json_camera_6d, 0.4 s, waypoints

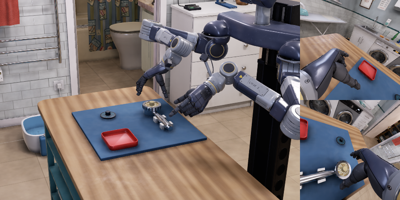R 10 -25 1901, 0 92 38, -96 -11 26, 96, tips 15 -12 123, 21 106 124, 4 106 125, -13 107 122, -28 104 102. L 87 28 1641, -81 46 37, 20 -38 91, 72, tips 15 12 123, 15 -106 124, 6 -44 74, -10 -40 66, -21 -39 60. Base. Camera 817, 1 -92 -39
{"right": {"position": [0.010, -0.025, 1.901], "rotation": [-0.278, 0.369, -0.887, -0.960, -0.109, 0.256], "gripper": 0.096, "thumb": [0.015, -0.012, 0.123], "index": [0.021, 0.106, 0.124], "middle": [0.004, 0.106, 0.125], "ring": [-0.013, 0.107, 0.122], "little": [-0.028, 0.104, 0.102]}, "left": {"position": [0.087, 0.028, 1.641], "rotation": [-0.557, -0.803, -0.211, 0.198, -0.375, 0.905], "gripper": 0.072, "thumb": [0.015, 0.012, 0.123], "index": [0.015, -0.106, 0.124], "middle": [0.006, -0.044, 0.074], "ring": [-0.010, -0.040, 0.066], "little": [-0.021, -0.039, 0.060]}, "base": [0.000, 0.000, 0.000]}

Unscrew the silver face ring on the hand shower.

{"right": {"position": [0.009, -0.022, 1.903], "rotation": [-0.279, 0.370, -0.886, -0.960, -0.110, 0.256], "gripper": 0.096, "thumb": [0.015, -0.012, 0.123], "index": [0.021, 0.106, 0.124], "middle": [0.004, 0.106, 0.125], "ring": [-0.013, 0.107, 0.122], "little": [-0.028, 0.104, 0.102]}, "left": {"position": [0.087, 0.032, 1.643], "rotation": [-0.558, -0.803, -0.211, 0.199, -0.376, 0.905], "gripper": 0.071, "thumb": [0.015, 0.012, 0.123], "index": [0.016, -0.106, 0.124], "middle": [0.006, -0.043, 0.074], "ring": [-0.010, -0.040, 0.067], "little": [-0.021, -0.039, 0.060]}, "base": [0.000, 0.000, 0.000]}
